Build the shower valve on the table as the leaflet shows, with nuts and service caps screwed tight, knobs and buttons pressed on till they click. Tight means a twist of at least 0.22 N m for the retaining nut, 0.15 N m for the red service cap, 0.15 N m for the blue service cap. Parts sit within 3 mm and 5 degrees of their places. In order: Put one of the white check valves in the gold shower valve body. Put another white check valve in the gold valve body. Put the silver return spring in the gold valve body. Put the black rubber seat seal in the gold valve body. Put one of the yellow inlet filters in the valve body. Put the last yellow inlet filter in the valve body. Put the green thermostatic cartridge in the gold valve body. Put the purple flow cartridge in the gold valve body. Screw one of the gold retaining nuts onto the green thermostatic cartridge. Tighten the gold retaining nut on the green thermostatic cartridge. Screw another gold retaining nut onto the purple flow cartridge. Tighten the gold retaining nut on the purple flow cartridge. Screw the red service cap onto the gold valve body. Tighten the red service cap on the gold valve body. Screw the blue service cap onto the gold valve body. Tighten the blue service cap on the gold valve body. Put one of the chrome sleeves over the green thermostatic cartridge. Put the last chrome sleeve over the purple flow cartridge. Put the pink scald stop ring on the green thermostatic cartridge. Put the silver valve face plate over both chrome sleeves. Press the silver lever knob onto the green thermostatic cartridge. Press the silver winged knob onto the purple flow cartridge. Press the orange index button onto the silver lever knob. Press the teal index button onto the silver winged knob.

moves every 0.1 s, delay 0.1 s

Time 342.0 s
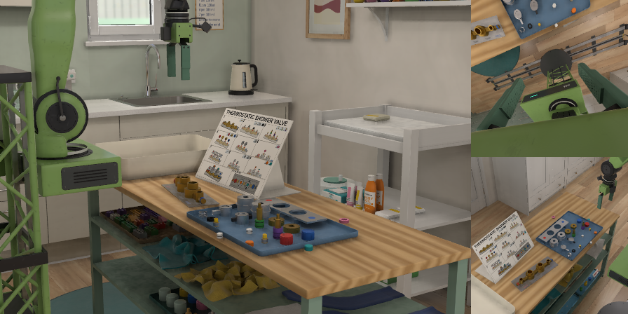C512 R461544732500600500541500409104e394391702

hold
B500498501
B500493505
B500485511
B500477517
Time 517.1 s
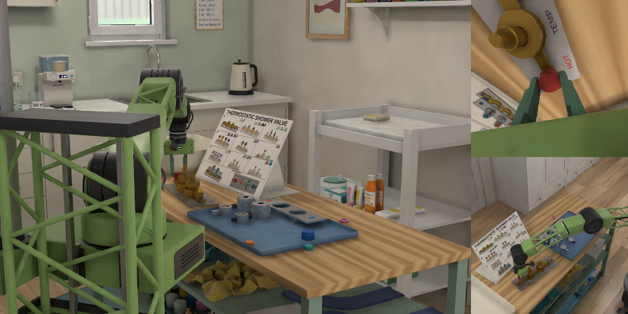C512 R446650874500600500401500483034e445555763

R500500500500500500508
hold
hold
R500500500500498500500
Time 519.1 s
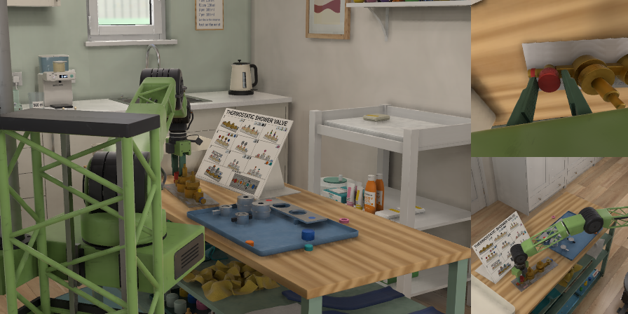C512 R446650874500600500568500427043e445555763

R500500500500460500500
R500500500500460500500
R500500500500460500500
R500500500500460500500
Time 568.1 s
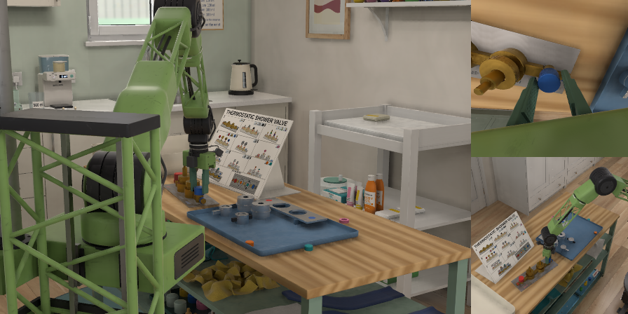C512 R469651819500600500586500448042e460501742

R500500500499460500500
R500500500499460500500
R500500500500460500500
R500500500500460500500
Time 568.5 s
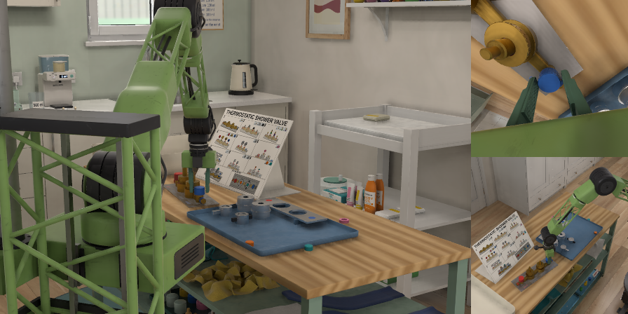C512 R469651819500600500600500506042e460501742

R500500500500460500500
R500500500500459500500
R500500500500459500500
R500500500500460500500
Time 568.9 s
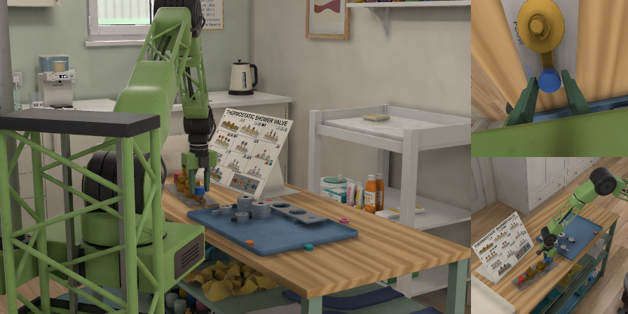C512 R469650819500600500578500562042e460501742

R500500500500460500500
R500500500500460500500
R500500500500460500500
R500500500500460500500
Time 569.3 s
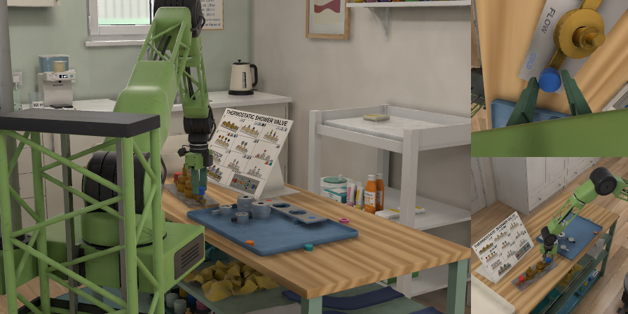C512 R469651819500600500529500596042e460501742

R500500500500460500500
R500500500500459500500
R500500500500459500500
R500500500500460500500
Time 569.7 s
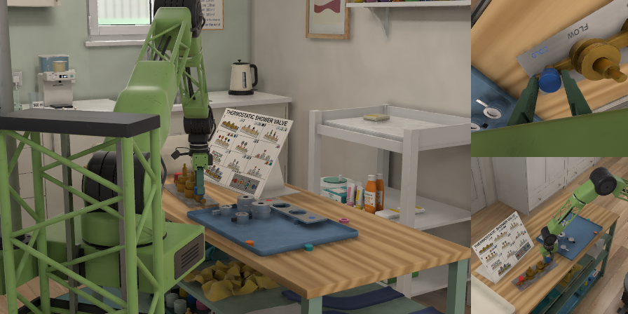C512 R469651819500600500468500595042e460501742

R500500500500460500500
R500500500500460500500
R500500500500460500500
R500500500500460500500
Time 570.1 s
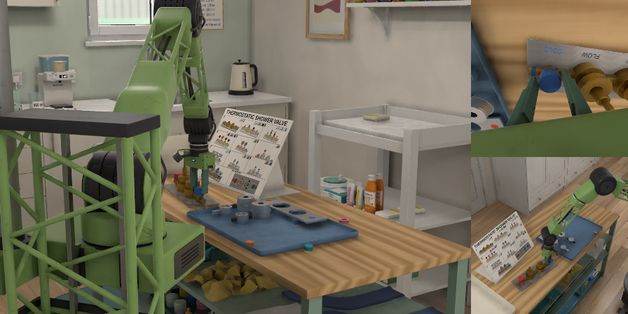C512 R469650819500600500420500560042e460501742

R500500500500469500500
R500500500500485500500
R500500500500496500500
hold
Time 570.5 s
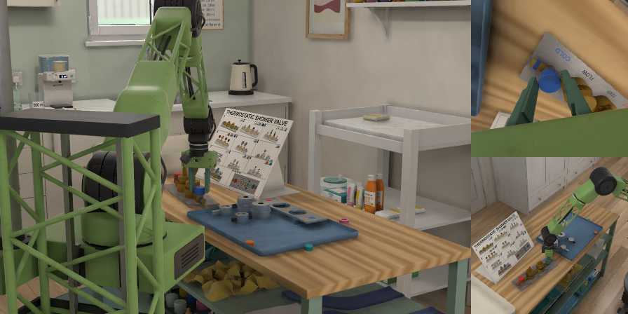C512 R469651819500600500404500528042e460501742

R500500500500500500483
hold
hold
hold
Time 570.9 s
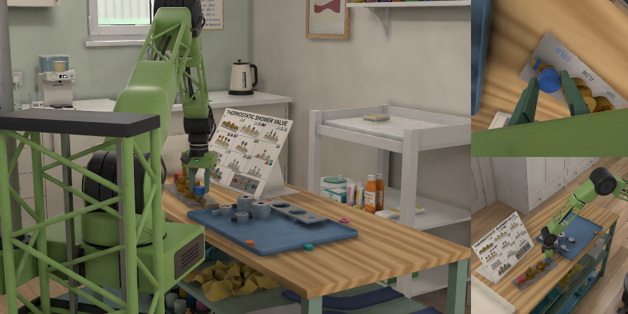C512 R469651819500600500404500527036e460501743

hold
hold
R500499500500510500500
R500499500500526500500
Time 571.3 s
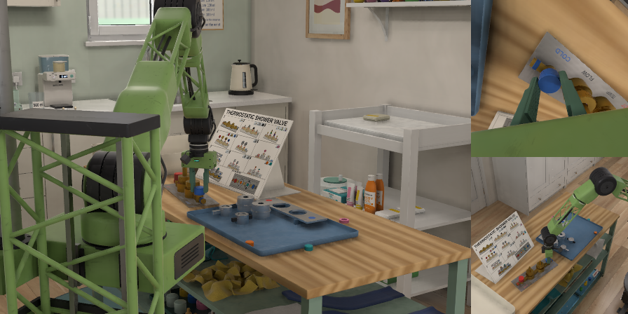C512 R469651819500600500404500529035e460501743

R500499500500537500500
R500499500500541500500
R500499500500542500500
R500499500500542500500
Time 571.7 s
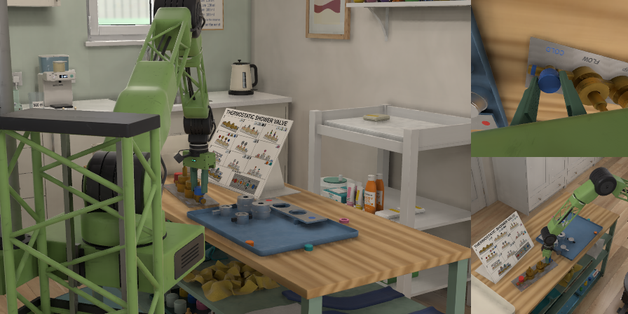C512 R469651819500600500434500575035e460501743

R500499500500541500500
R500499499500541500500
R500499499500542500500
R500499499500542500500
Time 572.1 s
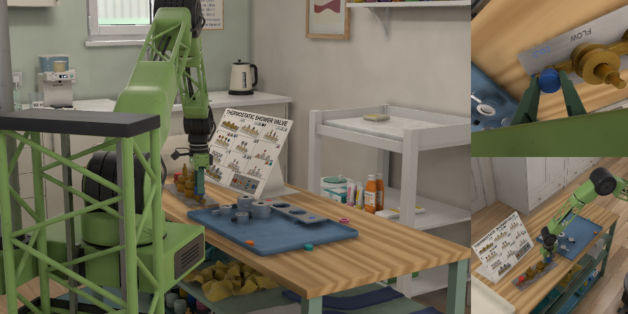C512 R469651819500600500490500600035e460501743

R500499499500541500500
R500499499500541500500
R500499499500541500500
R500499499500541500500
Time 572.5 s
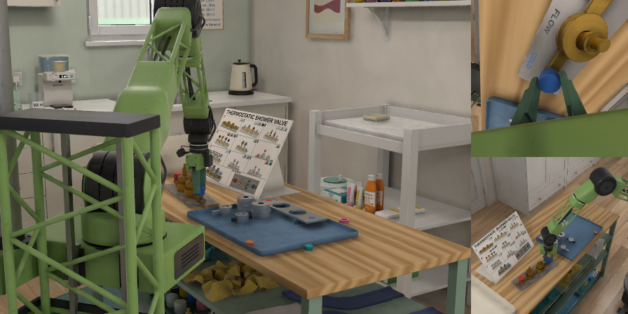C512 R469651819500600500550500587035e460501743

R500499499500542500500
R500499499500542500500
R500499499500541500500
R500499499500541500500
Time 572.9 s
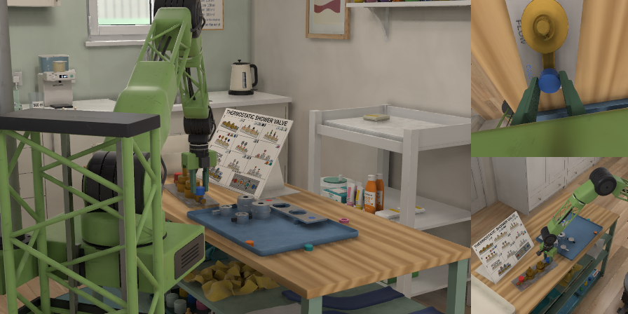C512 R469651819500600500591500541035e460501743

R500499499500542500500
R500499499500542500500
R500499499500541500500
R500499499500541500500
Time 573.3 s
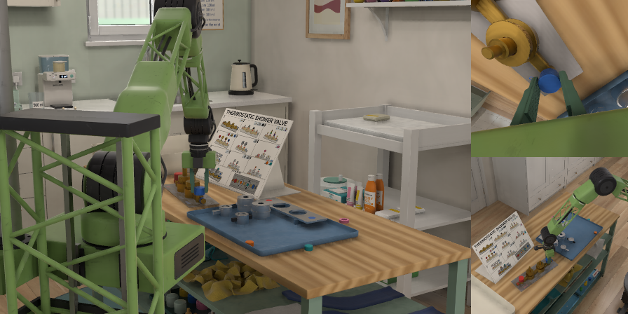C512 R469651819500600500598500479035e460501743

R500499499500541500500
R500499499500542500500
R500499499500542500500
R500499499500541500500
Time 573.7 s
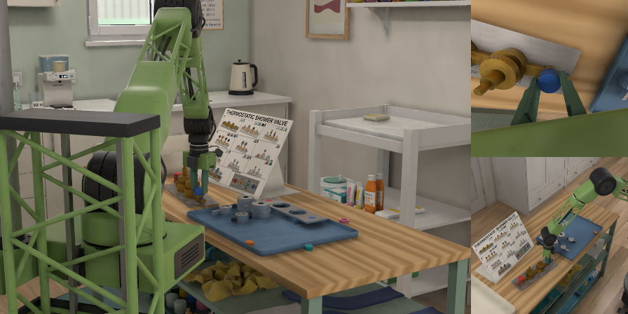C512 R469651819500600500567500426035e460501743

R500499499500541500500
R500499499500541500500
R500499499500541500500
R499499499500542500500
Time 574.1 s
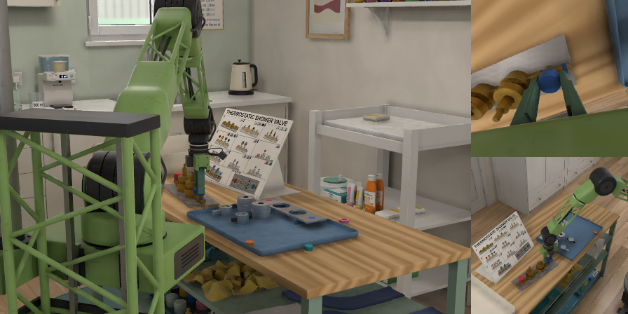C512 R469651819500600500512500401035e460501743

R499499499500542500500
R500499499500541500500
R500499499500541500500
R500499499500542500500
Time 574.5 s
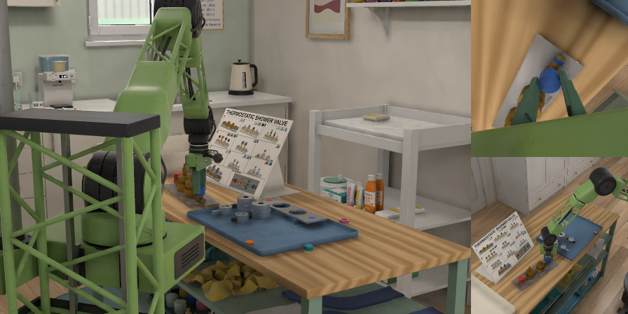C512 R469651819500600500452500412035e460501743

R499499499500542500500
R500499500500541500500
R500499500500541500500
R500499500500541500500
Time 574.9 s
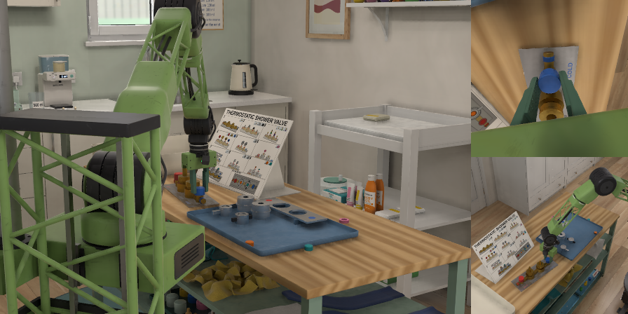C512 R469651819500600500410500457035e460502743

R500499500500532500500
R500499500500516500500
hold
hold
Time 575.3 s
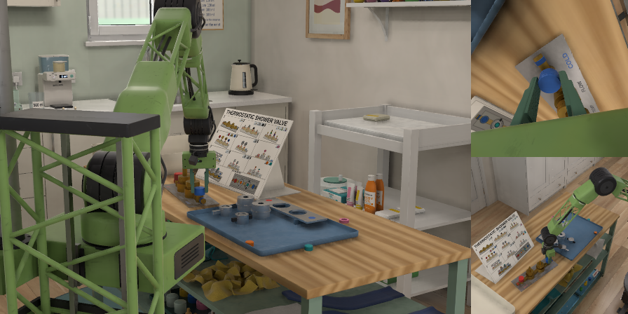C512 R469651819500600500400500494035e460502743

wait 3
R500498500
hold
hold
R500498500500500500510
R500498500500500500507
hold
hold
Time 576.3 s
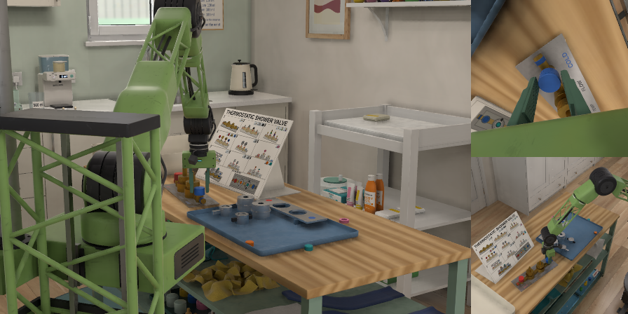C512 R469650819500600500400500493042e460501742

R500501500500491500500
R500500500500475500500
R500500500500463500500
R500500500500459500500
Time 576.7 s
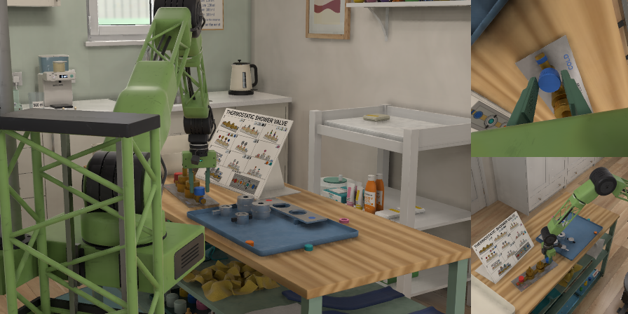C512 R469650819500600500405500469042e460501743

R500500500500459500500
R500500500500460500500
R500500500500460500500
R500500500500459500500
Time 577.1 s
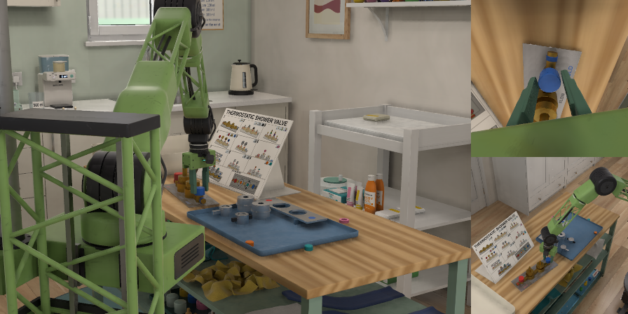C512 R469651819500600500440500420042e460501742

R500500500500459500500
R500500500500460500500
R500500500500460500500
R500500500500459500500
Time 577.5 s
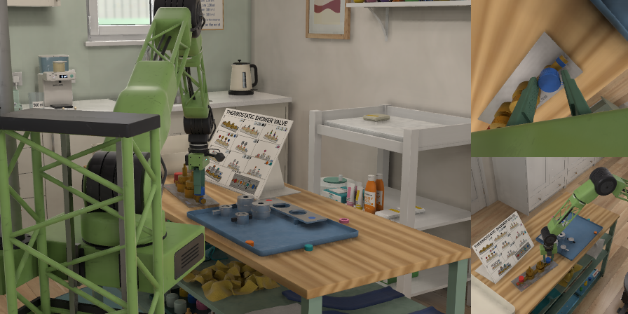C512 R469651819500600500497500400042e460501742

R500500499500459500500
R500500499500460500500
R500500500500460500500
R500500501500459500500
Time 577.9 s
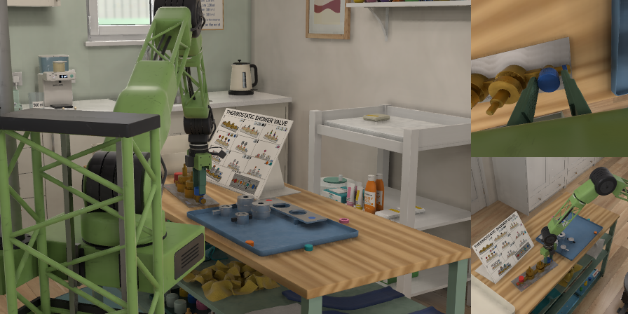C512 R469651819500600500555500416042e460501742

R500500500500459500500
R500500500500459500500
R500500500500460500500
R500500500500460500500
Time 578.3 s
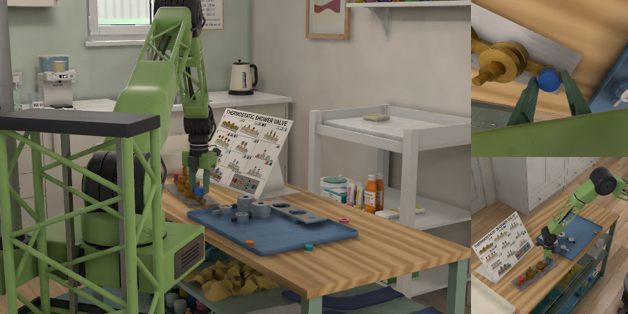C512 R469650819500600500593500464042e460501742

R500500500500459500500
R500500500500459499500
R500500500500462499500
R500500500500477500500
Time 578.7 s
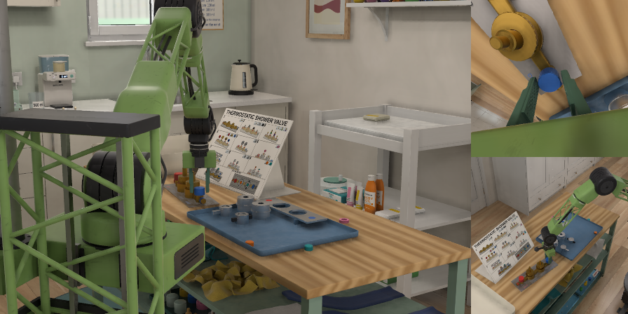C512 R469651819500600500597500523042e460501742

R500500500500492500500
hold
R500500500500500500483
hold
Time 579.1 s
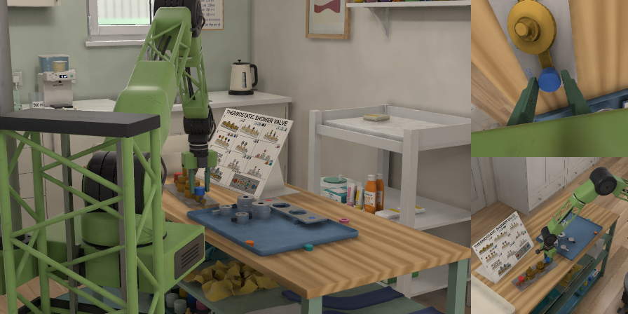C512 R469651819500600500593500537042e460501742

hold
hold
R500500500500503500500
R500500500500517500500
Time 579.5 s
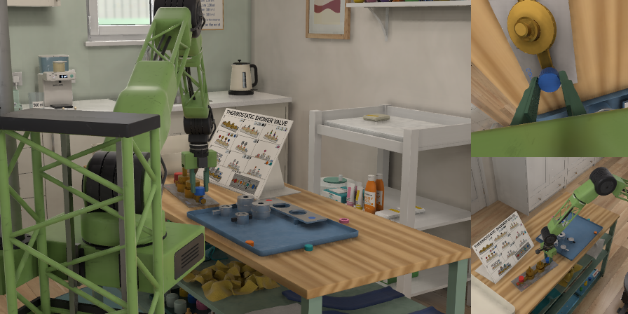C512 R469651819500600500593500536034e460501742

R500500500500532500500
R500500500500539500500
R500500500500540500500
R500500500500540500500
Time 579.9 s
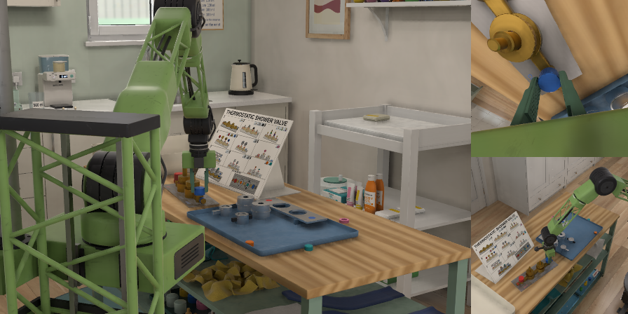C512 R469651819500600500600500490034e460501743

R500500500500540500500
R500500500500541500500
R500500500500541500500
R500500500500540500500
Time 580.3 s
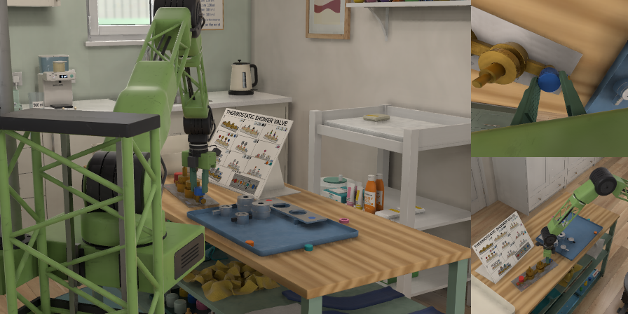C512 R469651819500600500576500435034e460501743

R500500500500540500500
R500500500500540500500
R500500500500540500500
R501500500500541500500
